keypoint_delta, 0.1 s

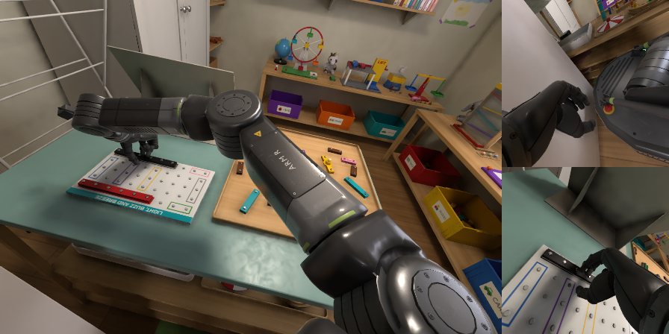R -278 447 497, 0 100 0, 23 0 97, 28, tips 15 25 125, 24 68 126, 6 68 125, -10 41 65, -22 39 60. L -136 808 -314, 9 98 15, 21 13 -97, 31, tips 15 -23 124, 21 -70 126, 4 -70 125, -12 -71 122, -28 -73 109. Base. Head -45 34. Camera 1247, 9 66 74, 99 -14 0

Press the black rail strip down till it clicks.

R501509500501501503499501494t500501500i500499500m500500500r500500500l501500500 L500500500499499504501501496t500500500i500500500m500500500l500499500 B500500500
